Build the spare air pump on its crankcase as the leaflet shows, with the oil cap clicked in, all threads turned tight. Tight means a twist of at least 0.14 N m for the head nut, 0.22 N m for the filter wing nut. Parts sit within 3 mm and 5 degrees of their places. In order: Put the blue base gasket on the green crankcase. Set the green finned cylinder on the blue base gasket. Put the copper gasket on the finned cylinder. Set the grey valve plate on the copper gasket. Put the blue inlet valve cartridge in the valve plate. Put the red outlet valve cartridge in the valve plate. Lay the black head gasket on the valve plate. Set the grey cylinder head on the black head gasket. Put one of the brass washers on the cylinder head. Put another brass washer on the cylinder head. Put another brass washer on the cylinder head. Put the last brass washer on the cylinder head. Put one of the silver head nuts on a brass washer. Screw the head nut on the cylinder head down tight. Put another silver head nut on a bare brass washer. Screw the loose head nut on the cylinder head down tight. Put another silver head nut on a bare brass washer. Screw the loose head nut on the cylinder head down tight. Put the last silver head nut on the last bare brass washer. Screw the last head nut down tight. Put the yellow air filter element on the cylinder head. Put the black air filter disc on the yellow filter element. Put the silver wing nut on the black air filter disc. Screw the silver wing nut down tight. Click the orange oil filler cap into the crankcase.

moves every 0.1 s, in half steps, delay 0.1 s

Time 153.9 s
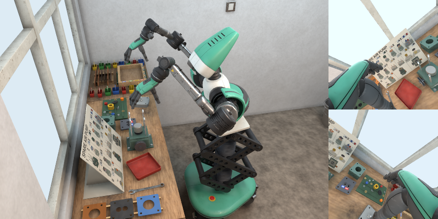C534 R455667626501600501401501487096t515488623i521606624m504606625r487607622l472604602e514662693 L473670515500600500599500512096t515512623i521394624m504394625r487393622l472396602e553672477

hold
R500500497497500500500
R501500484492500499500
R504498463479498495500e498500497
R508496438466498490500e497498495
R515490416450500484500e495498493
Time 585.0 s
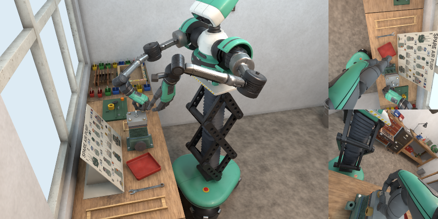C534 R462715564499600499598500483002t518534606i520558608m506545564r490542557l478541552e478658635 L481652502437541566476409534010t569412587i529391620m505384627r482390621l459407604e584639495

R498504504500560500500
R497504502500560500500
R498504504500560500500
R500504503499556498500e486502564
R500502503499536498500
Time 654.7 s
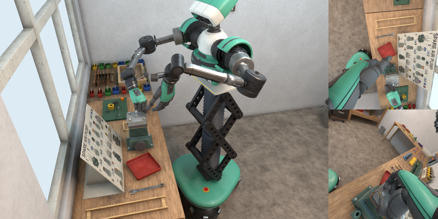C534 R462717565500600499554499416010t517529606i517565608m506543574r490541564l479539558e469658664 L481652502437541565476409535010t569412587i529391620m505384627r482390621l459407604e584639495

R498502497501486502500t500504500i501495500l500500502
R499502496502486499500t500504500i501495500
Ri501495500
R500504500503510500500t500502500i500495500
R498504501503528500500t500497500i500495500e495486521
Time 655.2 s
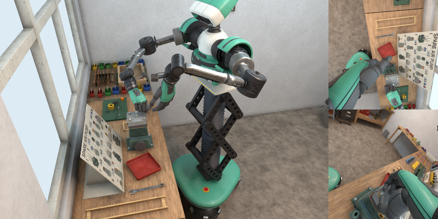C534 R462717565500600499560499420003t517533607i519559608m506544574r490540566l479539560e469658662 L481652502437541565476409534010t569412587i529391620m505384627r482390621l459407604e584639495

R497504502503538500500i500495500
R497504502503542500500t501504498i501495497l500500499
R495504503502544499500t501506498m500500498r500500498l500500498
R495504503500544500500t500507498i501494496m500500497
R497502502500542500500r500500497l500501498
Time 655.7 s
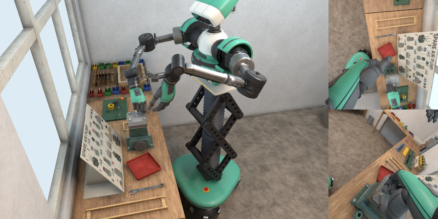C534 R462717565500600500532500405003t518532606i518557609m506544574r490540565l479539559e468655668 L481652502437541566476409534010t569412587i529391620m505384627r482390621l459407604e584639495

R498504501500542500500t501507497i502492495m500500497r500501498l500501498e498472514
R498504501500544500500i502491495r500501498
R500504503500544500500t502508496l501500498
R500504503500532500500
Rt503509495i502490494m500500499r500500499
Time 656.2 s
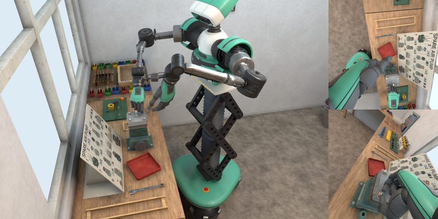C534 R461717565500600500491500400002t516533607i519557608m506544570r490541562l479540556e467648671 L481652502437541566476409534010t569412587i529391620m505384627r482390621l459407604e584639495

hold
Rt503510495i501489494m500500499r500500499
Ri500488494m500500499
R504504499500498500500t501505497i500494497
R504504499500494500500t501500500i502500500m500500501
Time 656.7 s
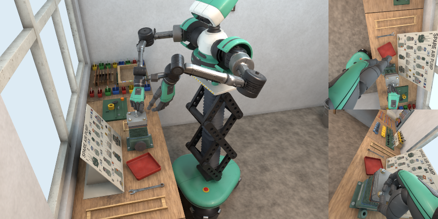C534 R461717565500600500488500401002t517533607i518557608m506544568r490541561l479540555e467648671 L481652502437541565476409534010t569412587i529391620m505384627r482390621l459407604e584639495

R506506501500476500500t500499500i502502500m500500501
R506506501501450502500t500498500i501502500
R504504499501432502500t500496501i500502500
R502502499500420500500t500495501i500503500e508554470
R502500499499406498500t500496500i499506500m500500502r500500502l500500502
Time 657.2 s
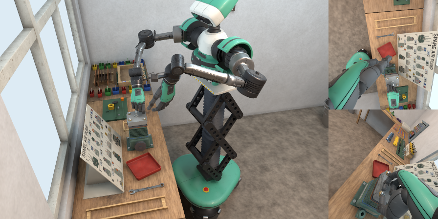C534 R462717565499600501527501404006t517530607i520560608m506544569r490541561l479540555e468655667 L481652502437541565476409534010t569412587i529391620m505384627r482390621l459407604e584639495

R503500500499420498500t500499499m500500504
R503498498497458500500t501501499i498503499m500500504r500500504l500499503
Rm500500503r500500502
Rr500500502l500500503
Rr500500502l500500503
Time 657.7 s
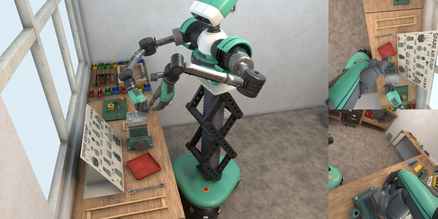C534 R462717565501600499565499424010t518529606i518565607m506544573r490541564l479538558e470659660 L481652502437541565476409535010t569412587i529391620m505384627r482390621l459407604e584639495

Rl500501503
hold
R495500503
R495500503
hold
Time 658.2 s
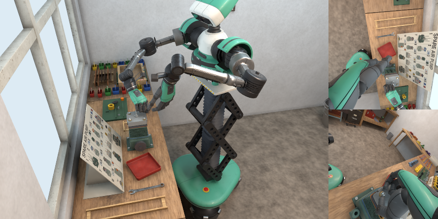C534 R462717565500600499566499425010t518529606i518565607m506544574r490541566l479539561e470659660 L481652502437541565476409534010t569412587i529391620m505384627r482390621l459407604e584639495

hold
Rl500500499
Rt500502500i500499500
Rt500505500i500496500
Rl500499499
Ri500496500
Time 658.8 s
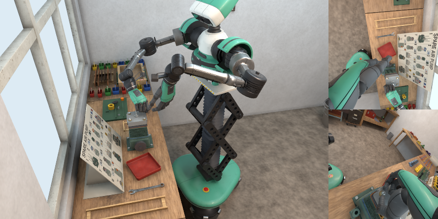C534 R462717565500600499566500425005t518533606i518562607m506543574r491541566l479540560e469659660 L481652502437541565476409534010t569412587i529391620m505384627r482390621l459407604e584639495

Ri500495500
Rt500501500
Rt500502500i501495500
Rt500499500i500499500
Rt500505497i501493496m500500499r500500499l500500499
Rt502514491i503485490m500500497r500500497l500500497
Rt503522486i505478484
Rm500500497r499500497
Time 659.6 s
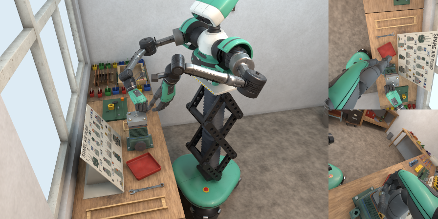C534 R462717565500600499566500425001t518535606i518558608m506544572r491540564l479539558e469659660 L481652502437541566476409534010t569412587i529391620m505384627r482390621l459407604e584639495

R497502502t503523485i505477483m500500497r499500497l501501497
R497502502500514500500m500500497
R497502502500528500500m500500497r500500497
R497502502502536499500m500500497r500501497l500500498
R494504502502540499500
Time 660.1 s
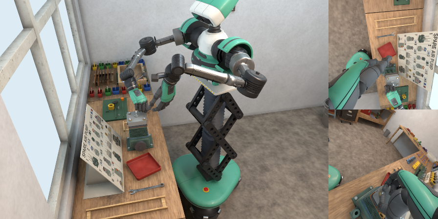C534 R462717565499600499556500417001t517535606i519559609m506544567r490540560l479540554e469659664 L482652502437541566476409534010t569412587i529391620m505384627r482390621l459407604e584639495

R494502502500540500500m500500497r500501497l500500498e495484528
R494504502500540500500
R494504502500540500500
R491504501500540500500m500501498r500501498l500501499
R491504501500528500500
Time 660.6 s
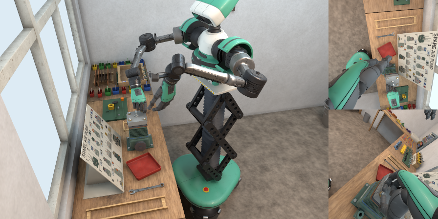C534 R462717566499600500528500404001t514535606i519559609m506544564r490541557l479540552e468655669 L482652502437541566477409534010t569412587i529391620m505384627r482390621l459407604e584639495

hold
hold
R491504501500512500500e498488504
R491504501500522500500
R490504502500526500500t510524484r499501500l500501499
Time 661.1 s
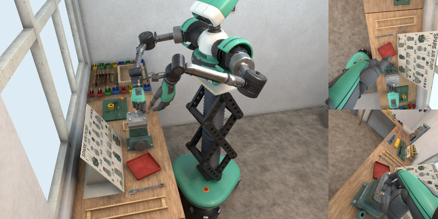C534 R463717566499600500514500401002t513535606i519559609m506545562r490542556l478541551e468653671 L482652502437541565476409534010t569412587i529391620m505384627r482390621l459407604e584639495

R490504502500526500500
hold
R488504501500508500500
hold
hold
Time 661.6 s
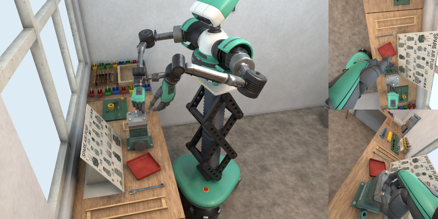C534 R463717566499600499499499400002t512535606i519558609m506545562r490543556l478542551e467651672 L482652502437541565477409534010t569412587i529391620m505384627r482390621l459407604e584639495

Rt509519489i503482488
Rt504507497i501493496
Rt500499500i500501500
Rt500498500
Rt499498500i499502500
Rt500497500i500503500
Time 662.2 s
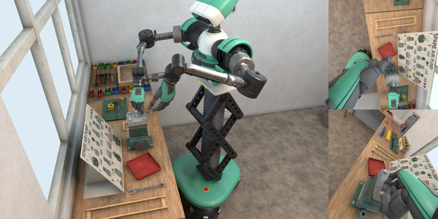C534 R461718566499600500498500400004t512533606i519560609m506545562r489543556l478542551e467651672 L481652502437541566476409534010t569412587i529391620m505384627r482390621l459407604e584639495

Rt501496500i500506500m500500502r500499501l500499501
Rt503497500i499504499m500499506r500500503
Rt504498500m500499508r500499504l501498505
Rm500499507r500499507l501499504
R500496500t502500500m500500506r500498506l501499506
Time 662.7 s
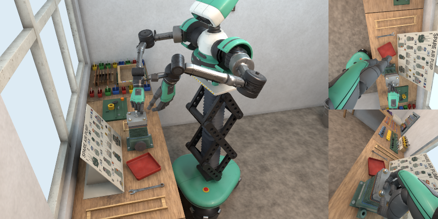C534 R461718566499600500498500400010t516529606i518565608m506543570r490542561l478540555e467651672 L481652502437541566476409534010t569412587i529391620m505384627r482390621l459407604e584639495

R500484500t502500500i500499500
R501468502r500499503l501499503
R501458502l500500502
R501460502l500500501
R500474500l500500501
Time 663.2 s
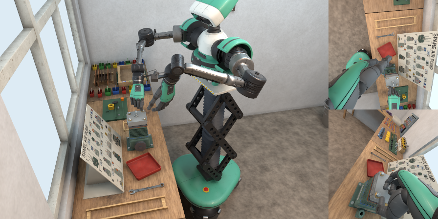C534 R461710566499600499498499400009t518530606i518564608m506544574r490540566l478539559e467648673 L481652502437541566476409534010t569412587i529391620m505384627r482390621l459407604e584639495

hold
hold
hold
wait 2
R504498499
hold
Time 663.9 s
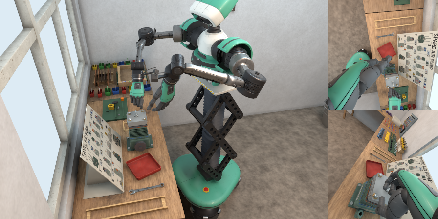C534 R461709566499600500498500400009t518530606i518564608m506544574r490540566l478539560e467648673 L481652502437541566476409534010t569412587i529391620m505384627r482390621l459407604e584639495

hold
R500500500
B502505500
B508516500
R500500497502500499500 B514529500
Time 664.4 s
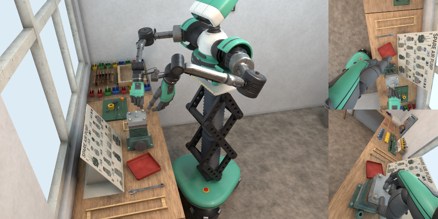C534 R462708564499600499498499400009t518530606i518564608m506544574r490540566l478539560e467648670 L481651501437542565476409535010t569412587i529391620m505384627r482390621l459407604e584639492

B520541500
B524549501
B525552501
B524550500
R501498504 B520543500
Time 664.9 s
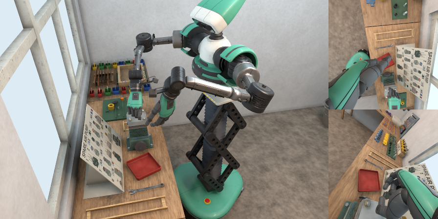C534 R461709537500600501498501400009t518530606i518564608m506544574r490540566l478539560e466648648 L480653473437541565476409534010t569412587i529391620m505384627r482390621l459407604e584639470

B515531500
B509517500
hold
hold
hold
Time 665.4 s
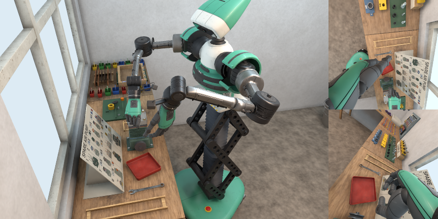C534 R460709525500600500498500400009t518530606i518564608m506544574r490540566l478539560e465648632 L480652461437541566476409534010t569412587i529391620m505384627r482390621l459407604e583639455

hold
hold
hold
hold
hold
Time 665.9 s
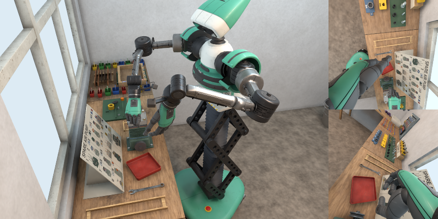C534 R460709524500600500498500400009t518530606i518564608m506544574r490540566l478539560e465648632 L480653461437541565476409534010t569412587i529391620m505384627r482390621l459407604e583639455

hold
hold
R498474504500500503500t499498500i499503500
R491452511500500507500
R472466537497500519500t500498500
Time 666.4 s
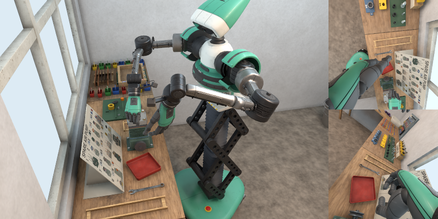C534 R459704526497600500498500400012t517528606i517566608m506544574r490540566l478539560e465645633 L480652461437541565476409534010t569412587i529391620m505384627r482390621l459407604e583639455

R453496562496498532500
R446514577496498537500e512492577
R444516578496500537500
R444522580496500537500
R443528583497498534500
